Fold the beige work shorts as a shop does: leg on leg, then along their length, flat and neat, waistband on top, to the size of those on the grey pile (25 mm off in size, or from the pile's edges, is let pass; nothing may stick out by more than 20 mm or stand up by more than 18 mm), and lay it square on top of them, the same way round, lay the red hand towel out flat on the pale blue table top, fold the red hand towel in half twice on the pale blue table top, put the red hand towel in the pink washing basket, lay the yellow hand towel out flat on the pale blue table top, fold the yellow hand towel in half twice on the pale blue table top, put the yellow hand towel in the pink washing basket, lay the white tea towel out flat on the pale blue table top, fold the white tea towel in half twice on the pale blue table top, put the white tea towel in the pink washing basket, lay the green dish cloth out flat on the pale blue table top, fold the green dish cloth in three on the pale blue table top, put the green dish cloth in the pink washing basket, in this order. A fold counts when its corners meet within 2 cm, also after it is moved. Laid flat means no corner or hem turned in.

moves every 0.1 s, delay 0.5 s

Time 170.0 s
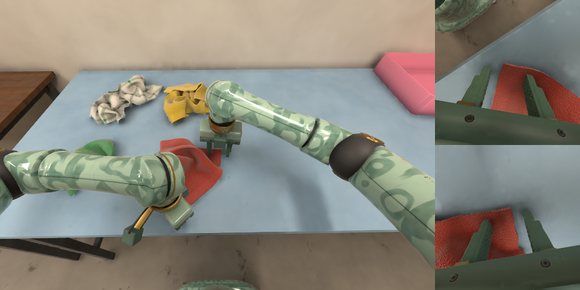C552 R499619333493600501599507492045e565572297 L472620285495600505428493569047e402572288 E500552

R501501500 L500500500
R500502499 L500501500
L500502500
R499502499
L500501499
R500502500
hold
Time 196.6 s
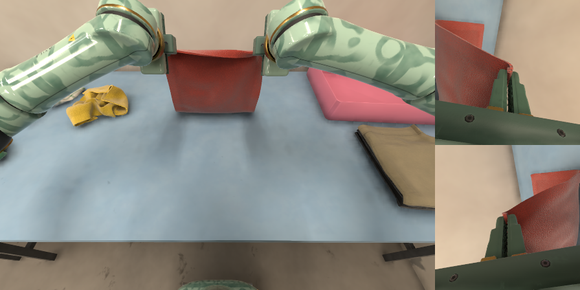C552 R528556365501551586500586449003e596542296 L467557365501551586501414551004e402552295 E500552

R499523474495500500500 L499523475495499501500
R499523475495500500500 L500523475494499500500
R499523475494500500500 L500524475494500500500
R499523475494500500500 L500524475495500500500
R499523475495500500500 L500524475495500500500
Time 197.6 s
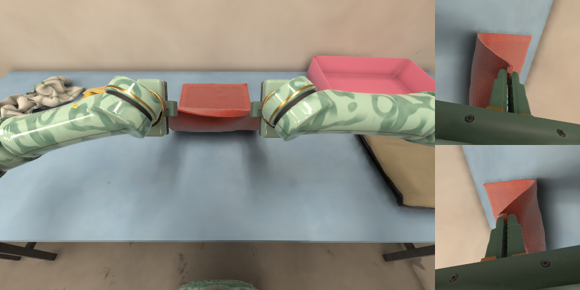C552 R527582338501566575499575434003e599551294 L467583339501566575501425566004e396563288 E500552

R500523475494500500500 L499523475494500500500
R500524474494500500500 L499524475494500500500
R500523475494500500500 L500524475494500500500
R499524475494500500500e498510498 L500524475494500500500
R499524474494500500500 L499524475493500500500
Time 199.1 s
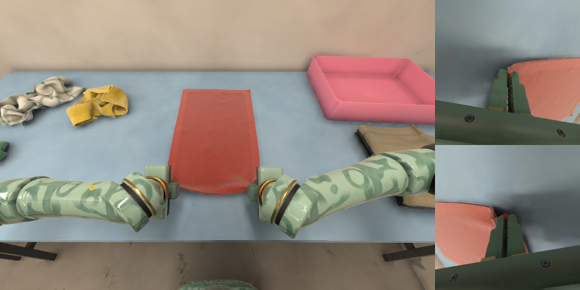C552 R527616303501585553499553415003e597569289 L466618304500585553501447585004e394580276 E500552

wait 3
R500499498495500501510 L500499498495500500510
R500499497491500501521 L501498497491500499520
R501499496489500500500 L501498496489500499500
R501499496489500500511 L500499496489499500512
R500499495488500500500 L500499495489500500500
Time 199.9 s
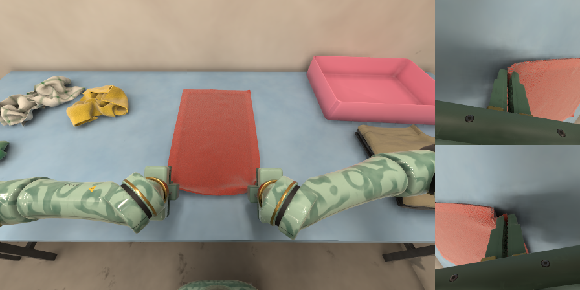C552 R527616303501585553499553415003e597569289 L466618304500585553501447585004e394579277 E500552

R500499495488500500512 L500499495489500500512
R500500494489500500500 L500499494488500500500
R500500494489500500512 L500499493488500500512
R500500493489500500500 L500500493489500500500
R500500493489500500500 L500500494490500500500
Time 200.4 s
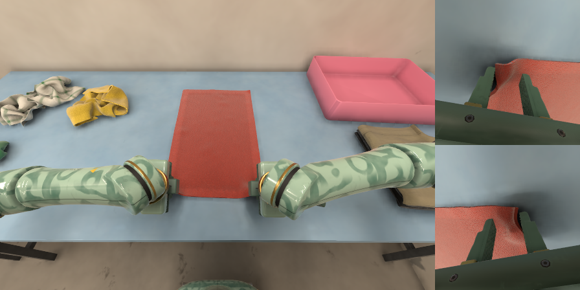C552 R527616301500593536499536407035e598565290 L467617302501593536501464593036e394576280 E500552

R500499496493500500500 L500499496493500500500
hold
hold
R500500499 L500500499
R500499500 L500499499
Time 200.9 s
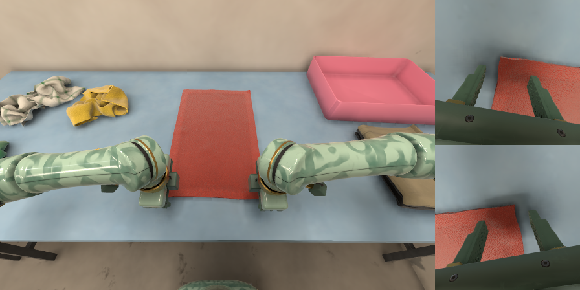C552 R527616298500599516499516401059e599562290 L466617298500599517501483599060e395572282 E500552

R501490501499500500500 L500490500499500500500
R502479503498500500500 L500479503498499500500
R503469507497500500500 L499469507497499500500
R503462512497500500500 L498462511497500500500
R505460518497500500500 L496458518497500499500
R506461523497500500500 L495459523497500499500
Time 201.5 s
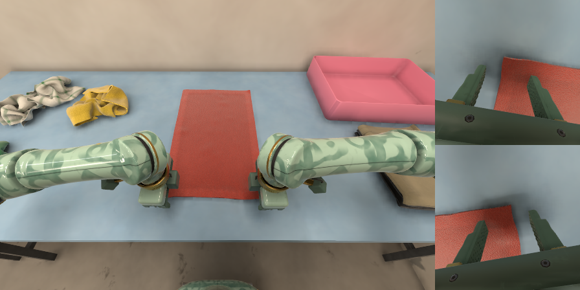C552 R527615298500599514499514401059e599560291 L466617298500599514501486599060e395570283 E500552

R506462529497500500500 L495461528497500500500e502474508
R506464533497500500500e498480503 L495464532497500500500
R506468535e495484504 L495467535498500500500
R506472536498500499500e493485505 L495471537498500500500
R506475537498500499500e489486506 L495474537498500500500
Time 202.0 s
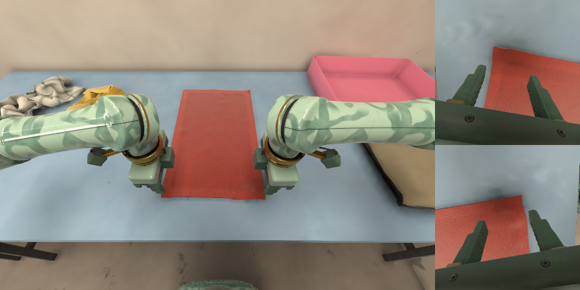C552 R529597304500600509499509400059e601545293 L465598305500600509501491600060e394554290 E500552

R505478538498500500500 L495478537
R505481540499501500500 L496480539499500500500
R505483541499501500500 L496483541
R505486543 L496485544499500500500
R504488543500500499500 L497488543
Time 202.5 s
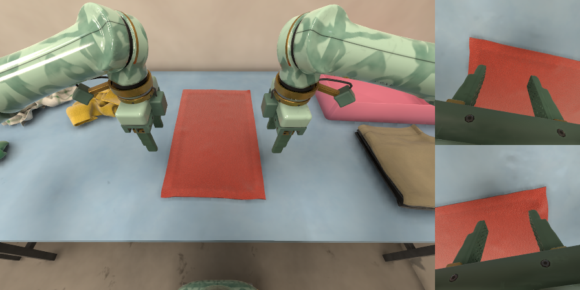C552 R532580322500600504499504400059e598536295 L462581323500600504501496600060e398544294 E500552

R503491537500500499500 L498492536500500500500
R502495527 L498495527
R501498514 L499498515
R501499504501500500500 L500499504
R500500500
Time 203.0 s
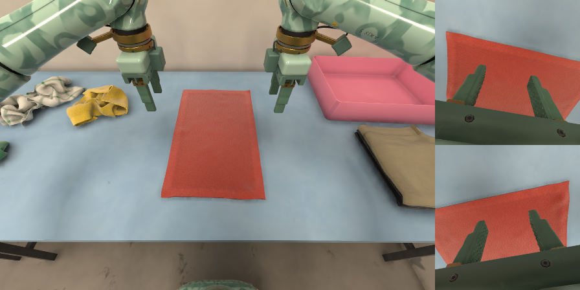C552 R534571342499600501499501400059e591532299 L460572343500600500501500600060e406539299 E500552

hold
R499501500 L500502500
R498506500 L502507501e503509501
R495514501500500500497 L504514502500500500497
R492523502 L506523503
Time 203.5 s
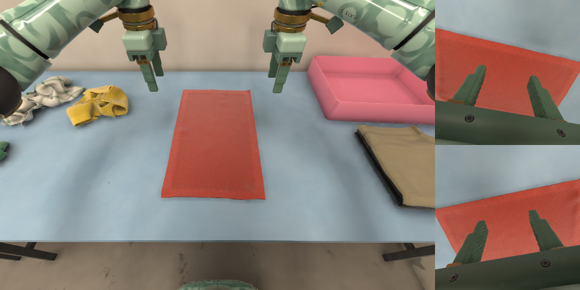C552 R535568354500600500499500400059e582531302 L460570355500600500501500600060e415537302 E500552

R490529503 L508530504
R490533503 L508532504
R491533503500500500496 L507533504500500500496
R492533502 L506533503
R493533501 L505533502
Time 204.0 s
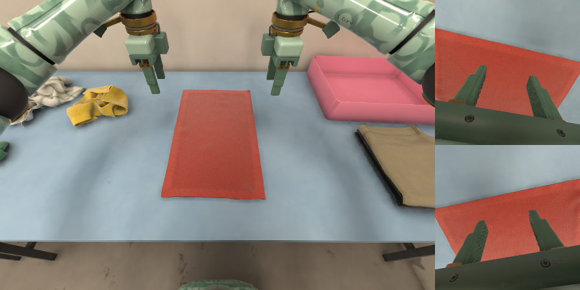C552 R534573355500600500499500400056e581535303 L461574356500600500501500600057e416542302 E500552

R495532501 L504533502
R497532500 L503533501500500501497
R497533500500500499500 L502533501
R498534500500500499497 L501533500
R499533499 L500534499
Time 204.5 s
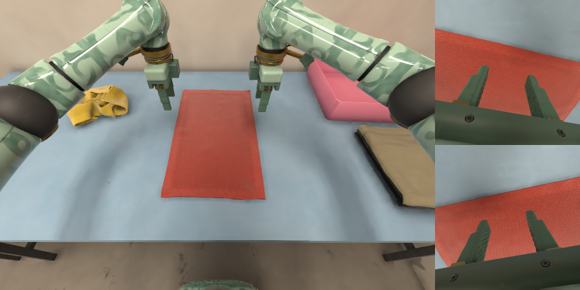C552 R529590357500600500499500400052e577546303 L465592358500600500501500600053e421553302 E500552

R500532499 L500533499
R500526499 L500526499
R500519499 L501518500
R500509499 L500509500
L500503499
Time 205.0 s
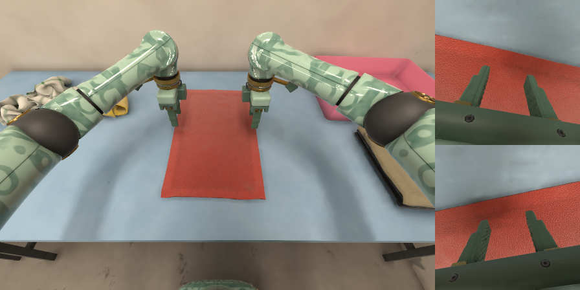C552 R527609357501600500499500400049e574556302 L466610359500600500501500600050e424563300 E500552

hold
hold
hold
R500501500 L500500500
L500501499
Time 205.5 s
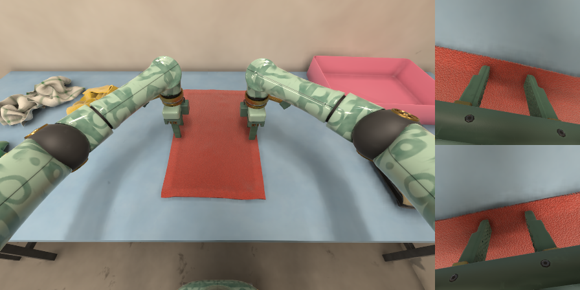C552 R527619357501600500499500400049e572561301 L466620359500600500501500600050e425567298 E500552

R500502499 L500502499
R500502499
hold
L500502500
R500502500
R500502500500500500495 L500502500500500500494
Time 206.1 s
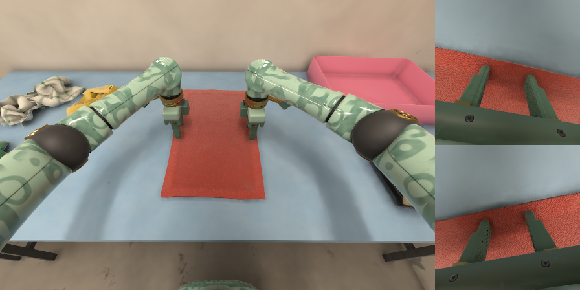C552 R527619357501600500499500400049e572561301 L466621359500600500501500600050e425568298 E500552

hold
hold
hold
R500502499500500500495 L500502499500500500495
hold
R500502500499500500495 L500502499500500500495
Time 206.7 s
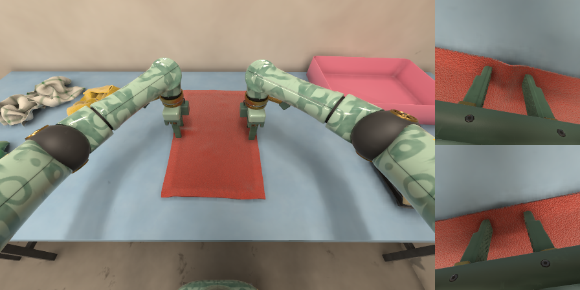C552 R527620358501600500499500400045e572561301 L466621359500600501501499600045e425568299 E500552

hold
R500502500500500500494 L500502500499500500495
hold
R501502499500500500495 L500502500500500500494
hold
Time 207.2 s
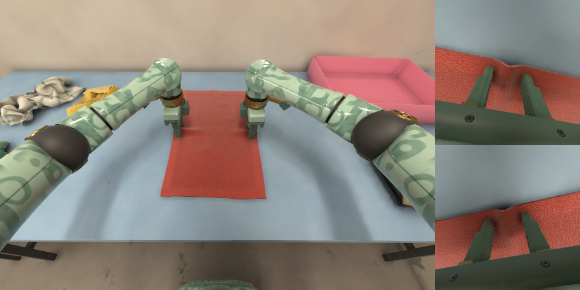C552 R527620357500600500499500400035e572561301 L466621359500600501501499600035e425568299 E500552

R500502499500500500495 L499502499500500500495
hold
R500503500500500500495 L499502500500500500495
hold
R501502500499500500495 L500502500499500500495
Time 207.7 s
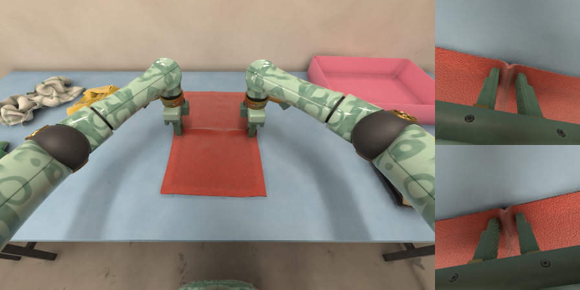C552 R527620357500600500499500400024e572561301 L466621359500600501501499600024e425568299 E500552

hold
R500502500500500500496 L500502499500500500497
hold
R500502499
hold
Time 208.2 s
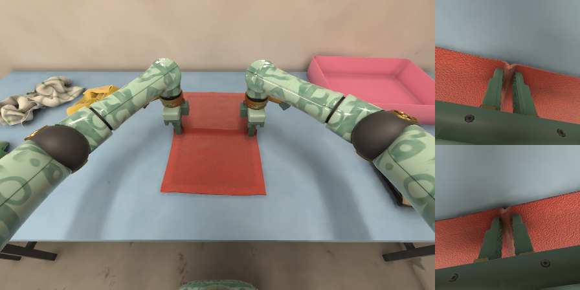C552 R527620358500600500499500400011e572561301 L466621359500600500501500600010e425568299 E500552

L500503500
hold
R500503499 L500502500
hold
hold
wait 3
